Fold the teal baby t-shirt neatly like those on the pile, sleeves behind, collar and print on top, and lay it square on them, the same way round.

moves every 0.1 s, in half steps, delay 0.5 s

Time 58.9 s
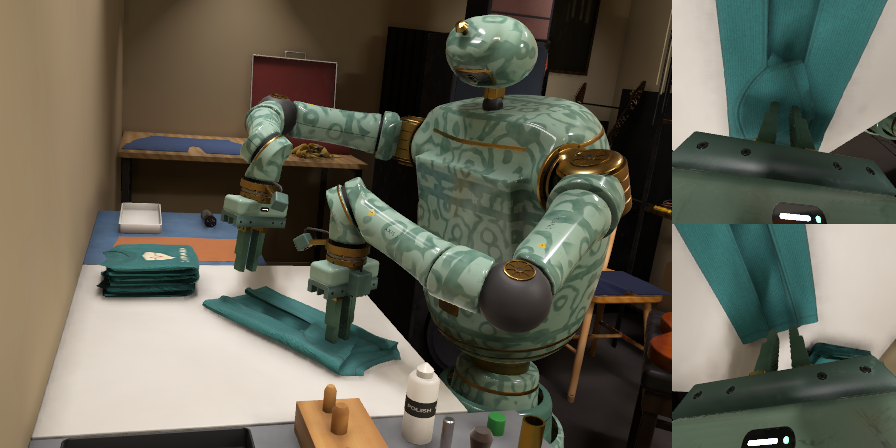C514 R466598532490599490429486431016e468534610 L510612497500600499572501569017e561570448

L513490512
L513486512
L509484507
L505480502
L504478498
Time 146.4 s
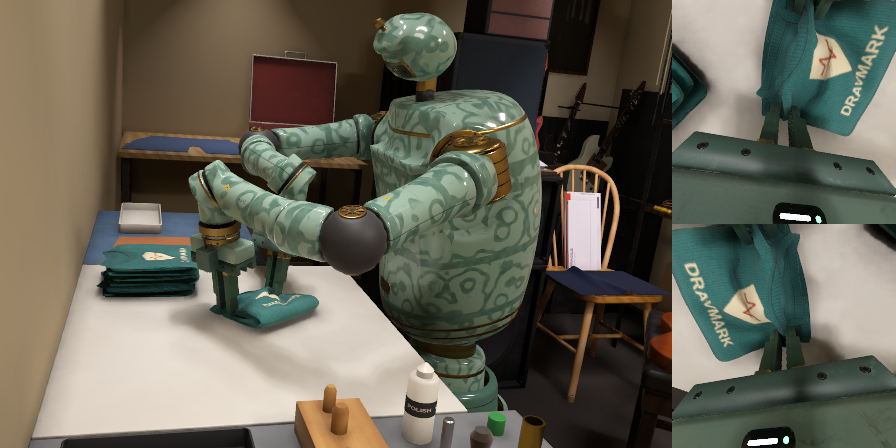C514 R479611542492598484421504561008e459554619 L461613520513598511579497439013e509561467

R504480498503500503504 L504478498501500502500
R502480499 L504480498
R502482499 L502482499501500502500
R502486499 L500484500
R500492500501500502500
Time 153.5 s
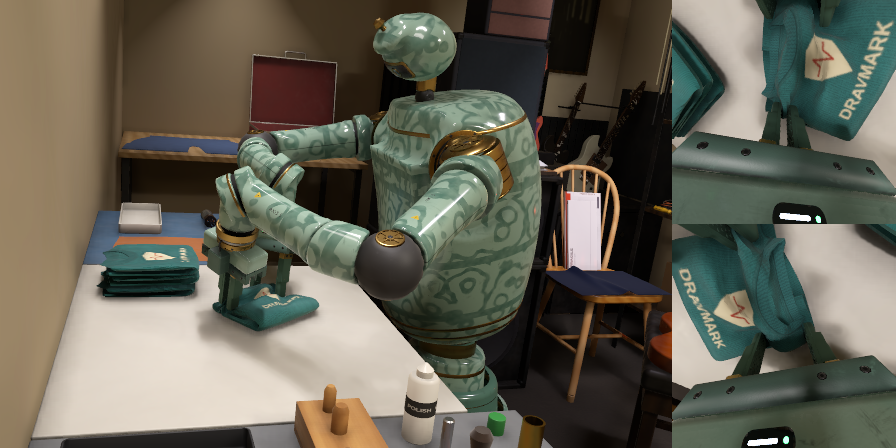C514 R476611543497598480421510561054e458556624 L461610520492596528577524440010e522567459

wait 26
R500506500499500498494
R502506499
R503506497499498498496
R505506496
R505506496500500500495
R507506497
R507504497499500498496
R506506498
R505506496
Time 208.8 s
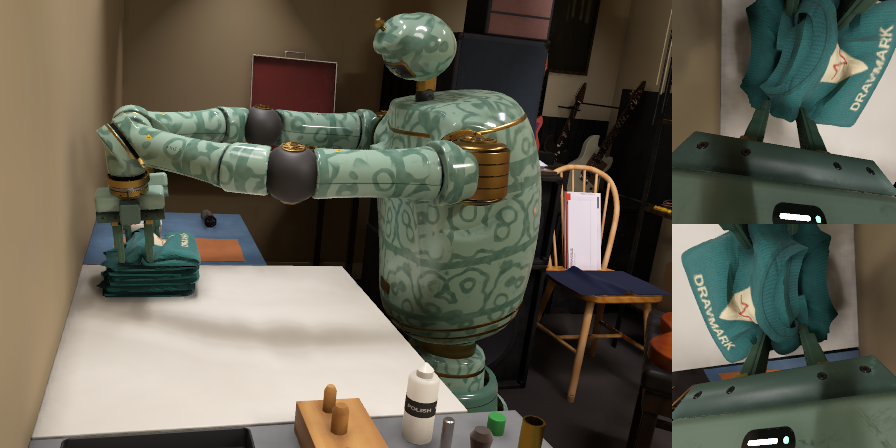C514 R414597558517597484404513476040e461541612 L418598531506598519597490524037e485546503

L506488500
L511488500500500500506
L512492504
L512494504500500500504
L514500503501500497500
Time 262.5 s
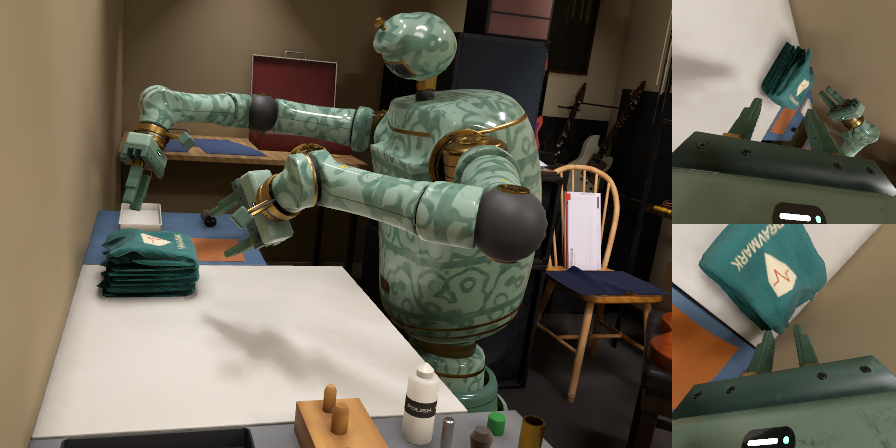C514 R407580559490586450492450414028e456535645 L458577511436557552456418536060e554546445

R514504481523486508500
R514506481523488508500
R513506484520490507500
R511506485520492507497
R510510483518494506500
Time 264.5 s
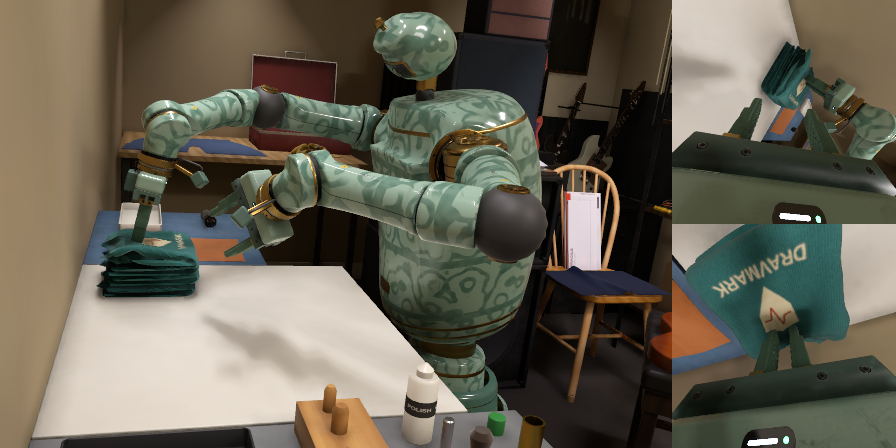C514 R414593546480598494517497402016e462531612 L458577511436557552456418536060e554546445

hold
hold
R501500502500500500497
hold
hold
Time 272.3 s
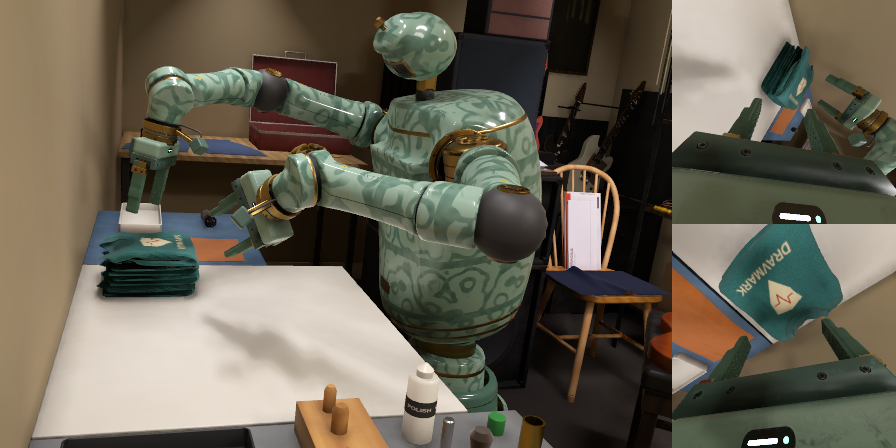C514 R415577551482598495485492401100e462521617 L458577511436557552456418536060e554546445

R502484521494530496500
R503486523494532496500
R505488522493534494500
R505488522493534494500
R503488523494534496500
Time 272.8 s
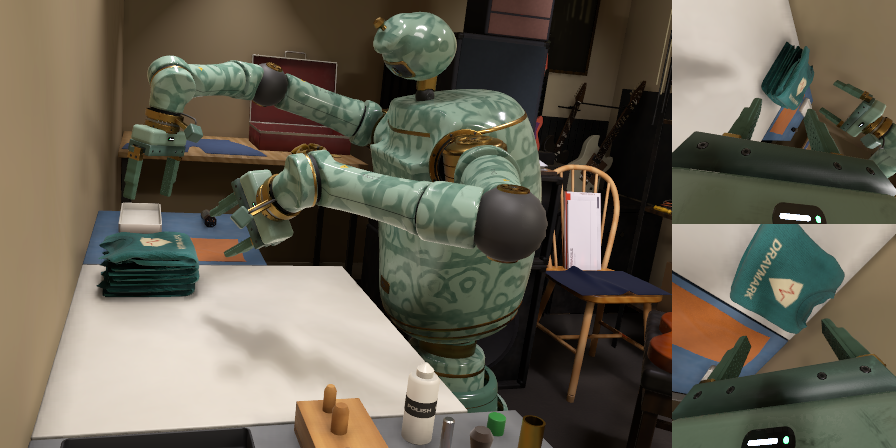C514 R416573556485599495458489410100e461518621 L458577511436557552456418536060e554546445

R504490524494532496500
R505492524494532496500
R504494520494530496500
R503494518494528496500
R502496516496522495500
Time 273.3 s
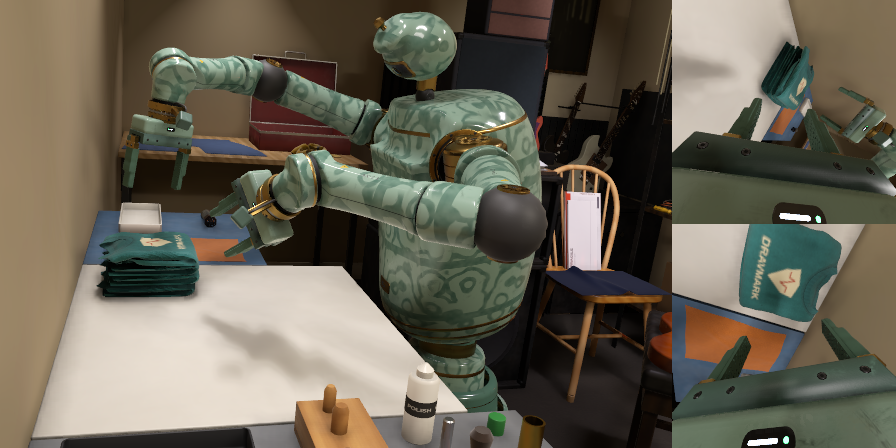C514 R416570562487599494432487428100e461516628 L458577511436557552456418536060e554546445

R502498514497518497500
R502500510497514497500
R503498507497512499500
R502498506
R501498502500502500500
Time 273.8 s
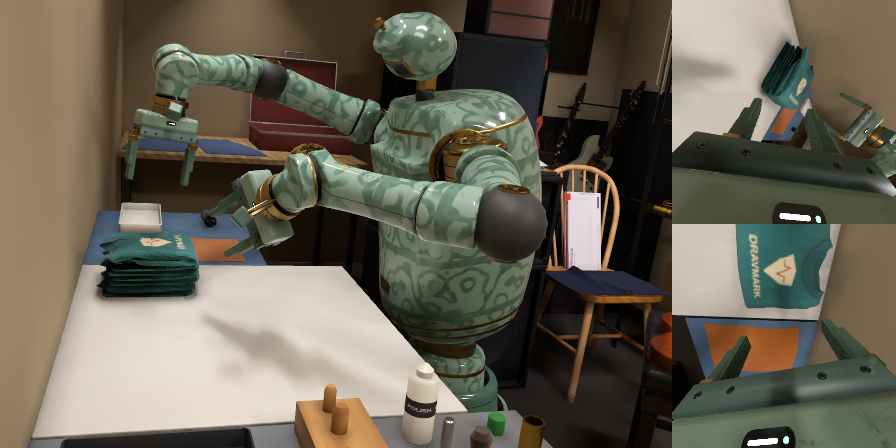C514 R417568567489599492416486447100e460516633 L458577511436557552456418536060e554546445

hold
hold
R510498504 L504496500
R519496509 L508494499500498500505
R529494512 L512492497
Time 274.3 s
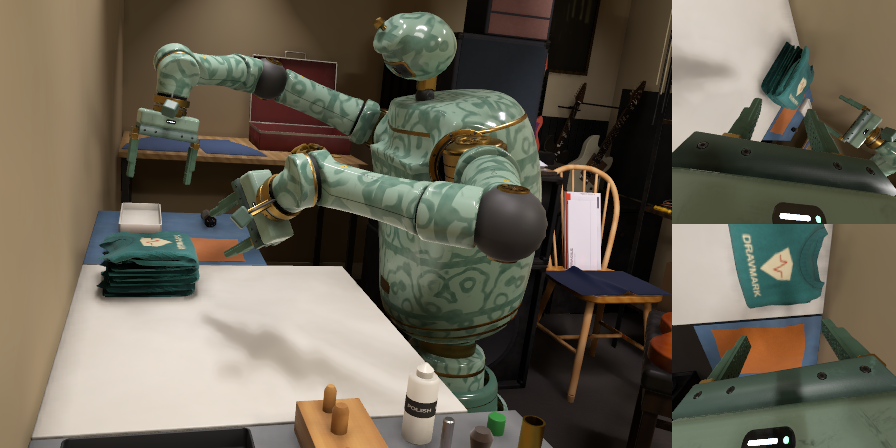C514 R417568569489599491411486456100e460516637 L458577511436557552456418536060e554546445

R537494515 L514492497500498500504
R539492516 L516490496500498500500
R539492516 L516490496500498500503
R539492516 L516490496500498500500
R540494518 L513492495500498500504
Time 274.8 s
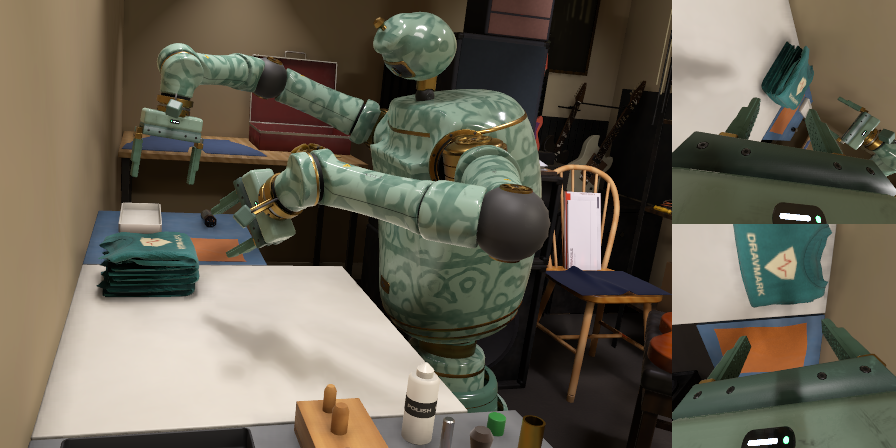C514 R419568570489599491411487456100e460515638 L459576511436557551456418536065e555545444

R540492518 L514490497500498500500
R537492517 L516490496499496498503
R539494516 L516490496
R539494516 L514492497500498500500
R531494513 L512492497
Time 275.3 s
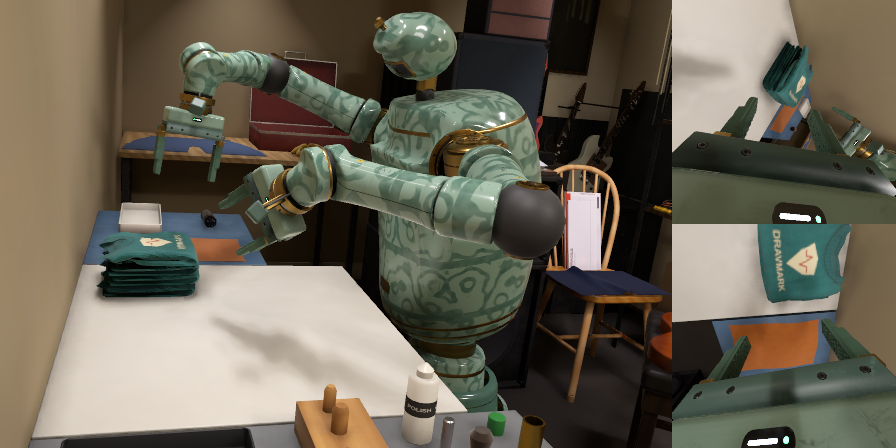C514 R429566574489599491411486456100e461513647 L462574509435557550455418535075e560544444

R523494510 L510494498
hold
L502498499
hold
R503500501 L500498500500498500500
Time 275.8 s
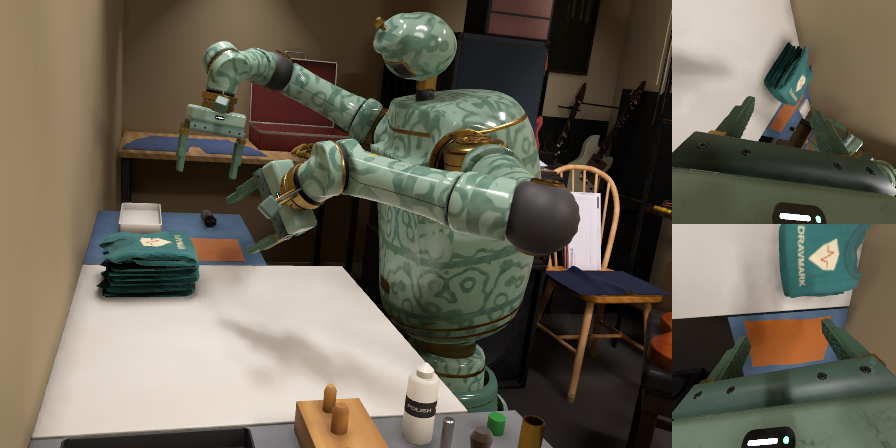C514 R439564579489599491411486456100e463511654 L466571508434557548454418534078e564543444

hold
hold
hold
hold
hold
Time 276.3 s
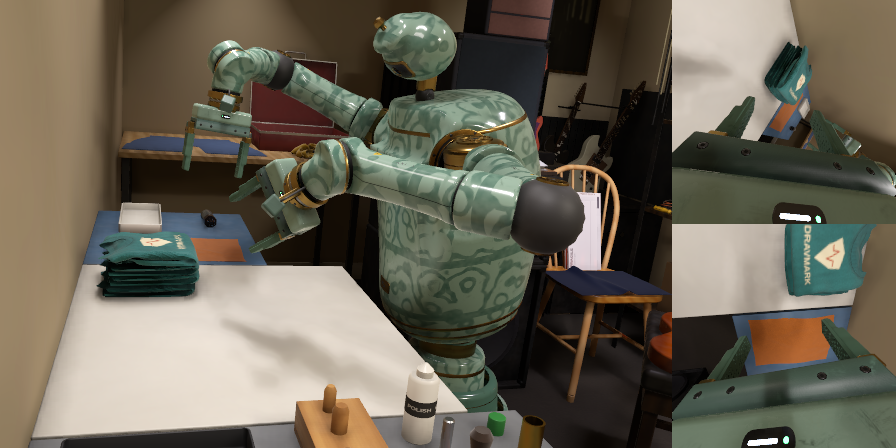C514 R441564580489599491411486456100e463511656 L467571508434557548453418534078e565542444

hold
hold
hold
hold
hold
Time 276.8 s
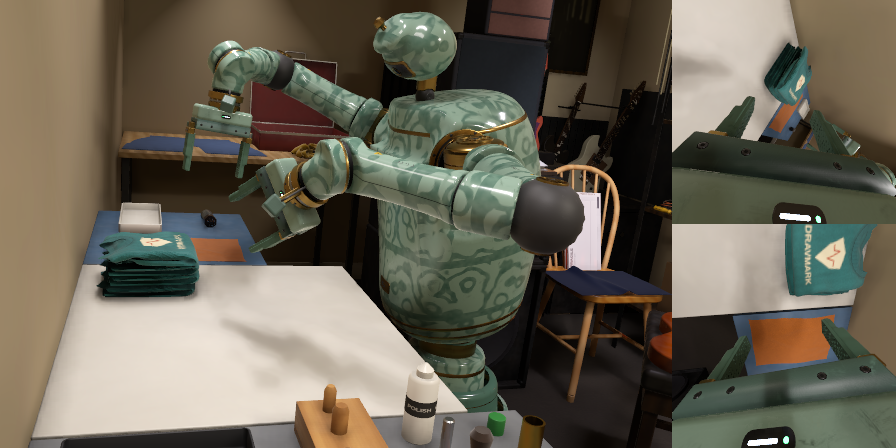C514 R441564580489599491411486456100e463511656 L467571508434557548453418534078e565542444

hold
hold
hold
hold
hold
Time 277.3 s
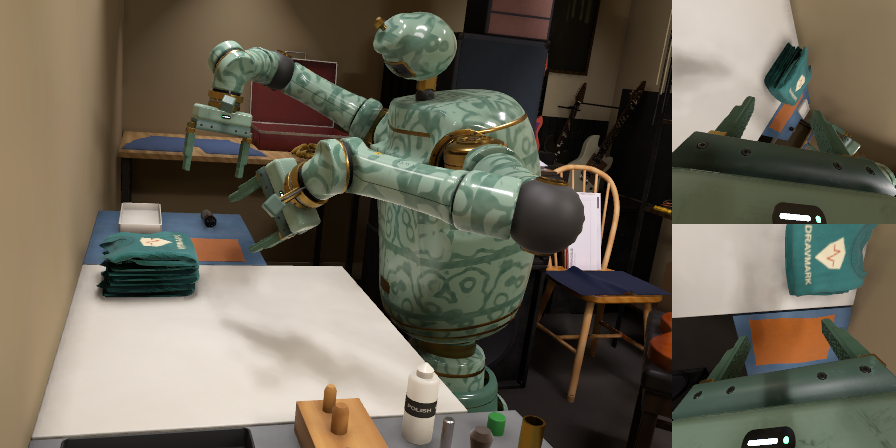C514 R441564580489599491411486456100e463511656 L467571508434557548453418534078e565542444

done
